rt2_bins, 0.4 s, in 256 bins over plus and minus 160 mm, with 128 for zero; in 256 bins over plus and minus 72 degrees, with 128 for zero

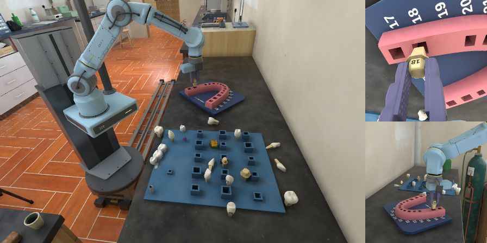R 521 358 90, 1 1 -100, 46 89 1, 17. Camera 1017 -368 491, -51 61 -61, 79 61 -6

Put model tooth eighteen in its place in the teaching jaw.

0 128 128 116 128 128 128 255
